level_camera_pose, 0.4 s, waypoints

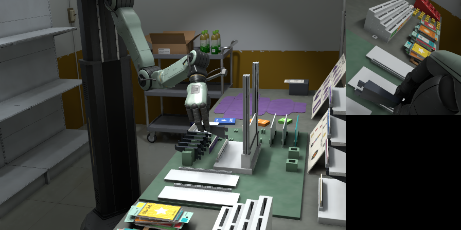R 95 527 1522, 13 99 -3, -30 1 -95, 0, tips 19 46 148, 31 63 150, 8 64 150, -14 51 68. Base. Camera 705, -1 30 95, 100 5 0
R524632630513599497470501405000t500500500i500500500m500500500r500500500 B500500500

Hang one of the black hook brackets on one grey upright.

R533632626514599496470501405000t502515495i498492497m500493497r500500501
